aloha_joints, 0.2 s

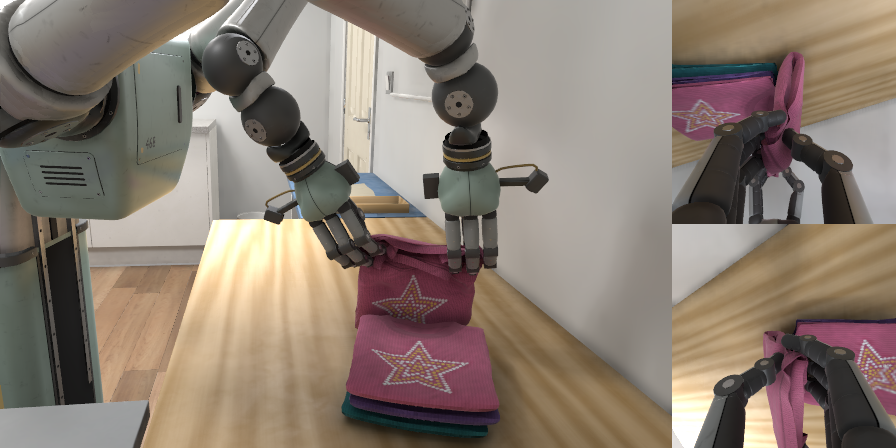R joints 117 30 -117 96 -57 18 -102, 605 -98 162, 17 24 -95, -10 -96 -26, 5, tips 0 -6 142, 23 7 144, 0 16 147, -23 12 146. L joints 128 -18 -109 109 -78 2 113, 456 -81 161, 56 17 -81, 10 96 26, 5, tips 0 6 143, 23 -7 144, 0 -17 148, -23 -8 144. Torso joints 665. Base. Camera 452 -803 398, -5 96 -27, 100 6 3
[2.228, -0.316, -1.901, 1.898, -1.363, 0.031, 1.968, 0.04, 0.000, 0.006, 0.143, 0.023, -0.007, 0.144, 0.000, -0.017, 0.148, -0.023, -0.008, 0.144, 2.046, 0.515, -2.038, 1.684, -0.992, 0.311, -1.788, 0.04, 0.000, -0.006, 0.142, 0.023, 0.007, 0.144, 0.000, 0.016, 0.147, -0.023, 0.012, 0.146, 0.665, 0.000, 0.000, 0.000]

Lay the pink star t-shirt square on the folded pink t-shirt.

[2.227, -0.309, -1.903, 1.902, -1.366, 0.033, 1.972, 0.00, 0.000, -0.003, 0.139, 0.023, -0.006, 0.144, 0.000, -0.005, 0.143, -0.023, -0.005, 0.143, 2.042, 0.502, -2.035, 1.672, -0.990, 0.317, -1.793, 0.00, 0.000, 0.001, 0.139, 0.023, 0.007, 0.144, 0.000, 0.006, 0.144, -0.023, 0.007, 0.144, 0.665, 0.000, 0.000, -0.007]
